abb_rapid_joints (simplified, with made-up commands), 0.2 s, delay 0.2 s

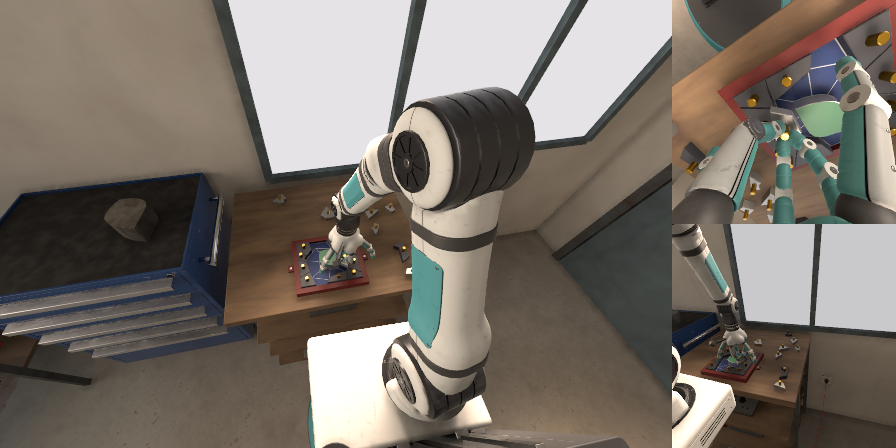R joints -11 17 131 0 31 2, 439 77 79, 0 0 -100, 99 17 0, 7, tips 0 -10 146, 90 -29 145, 6 10 147, -7 9 146, -89 -29 145. Torso joints 725. Base. Camera 16 176 804, 61 -10 -79, -16 -99 0
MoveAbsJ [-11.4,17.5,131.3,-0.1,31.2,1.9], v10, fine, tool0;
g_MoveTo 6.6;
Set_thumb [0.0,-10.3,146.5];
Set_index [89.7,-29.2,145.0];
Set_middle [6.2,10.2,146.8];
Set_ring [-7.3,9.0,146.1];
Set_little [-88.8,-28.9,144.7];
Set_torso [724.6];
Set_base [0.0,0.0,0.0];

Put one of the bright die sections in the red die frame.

MoveAbsJ [-11.6,17.8,131.1,-0.4,31.1,2.0], v10, fine, tool0;
g_MoveTo 0.0;
Set_thumb [0.0,3.7,137.8];
Set_index [90.4,-29.3,144.5];
Set_middle [-2.6,-2.3,137.9];
Set_ring [0.7,0.0,139.0];
Set_little [-89.6,-29.2,144.5];
Set_base [0.0,0.1,0.0];
